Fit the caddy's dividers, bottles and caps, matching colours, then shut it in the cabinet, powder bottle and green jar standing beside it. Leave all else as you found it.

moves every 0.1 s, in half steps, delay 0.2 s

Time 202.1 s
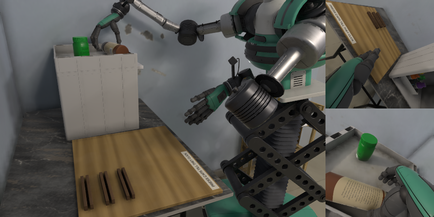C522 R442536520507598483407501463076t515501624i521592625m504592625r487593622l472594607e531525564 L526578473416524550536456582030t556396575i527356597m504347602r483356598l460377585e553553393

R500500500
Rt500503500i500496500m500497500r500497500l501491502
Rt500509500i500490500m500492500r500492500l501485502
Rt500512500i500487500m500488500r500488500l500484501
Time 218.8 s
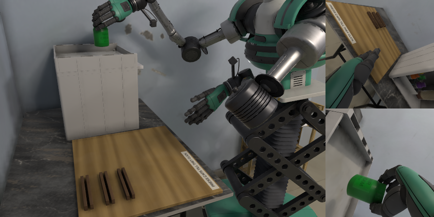C522 R443515501414550512486500401044t515517624i520578626m504575626r487569622l473571610e534543553 L526578473417524550537456582030t556396575i527356597m504347602r483356598l460377585e553553392

R590502566498500499500e557530557
R587518567e568536553
R583532566e581538552
R572554561501502498500t500528493i501482496e594542544
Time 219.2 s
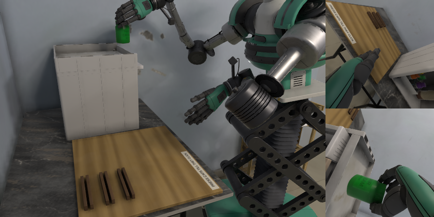C522 R462514515414550511487499401044t515517624i520578626m504575626r487569622l473571610e545549566 L526578473417524550537456582030t556396575i527356597m504347602r483356598l460377585e553553392

R560572554e606548531
R543590546e609550514
R528600540e606548501
R512608534e596540491
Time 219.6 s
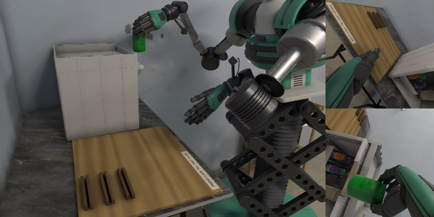C522 R476526527414550512486500401044t514517624i521577625m504575626r487569622l473571610e564558575 L526578473417524550537456582030t556396575i527356597m504347602r483356598l460377585e553553392

R501608528e583532485
R494608525e569524481
R488608523
R483608523
